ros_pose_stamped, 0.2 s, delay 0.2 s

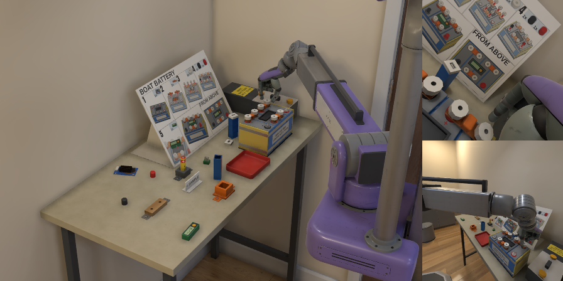R 552 -580 139, 0 -1 -100, 100 -3 0, 12, tips 15 26 122, 15 70 123, 6 36 86, -8 31 78, -18 32 70. Base. Camera -219 1504 1245, 37 -78 -50, -90 -44 0
pose: {position: {x: 0.5523, y: -0.5799, z: 0.1390}, orientation: {x: 0.716, y: 0.698, z: -0.005, w: 0.004}}
gripper: {position: 0.0121}
thumb: {thumb_x: 0.0154, thumb_y: 0.0256, thumb_z: 0.1217}
index: {index_x: 0.0148, index_y: 0.0695, index_z: 0.1227}
middle: {middle_x: 0.0065, middle_y: 0.0360, middle_z: 0.0862}
ring: {ring_x: -0.0085, ring_y: 0.0313, ring_z: 0.0783}
little: {little_x: -0.0180, little_y: 0.0323, little_z: 0.0700}
base: {forward: 0.0000, left: 0.0000, turn_left: 0.000}

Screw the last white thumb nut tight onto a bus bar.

pose: {position: {x: 0.5529, y: -0.5809, z: 0.1364}, orientation: {x: 0.392, y: 0.920, z: -0.001, w: 0.001}}
gripper: {position: 0.0052}
thumb: {thumb_x: 0.0144, thumb_y: 0.0297, thumb_z: 0.1217}
index: {index_x: 0.0158, index_y: 0.0625, index_z: 0.1217}
middle: {middle_x: 0.0065, middle_y: 0.0357, middle_z: 0.0862}
ring: {ring_x: -0.0086, ring_y: 0.0308, ring_z: 0.0777}
little: {little_x: -0.0177, little_y: 0.0327, little_z: 0.0711}
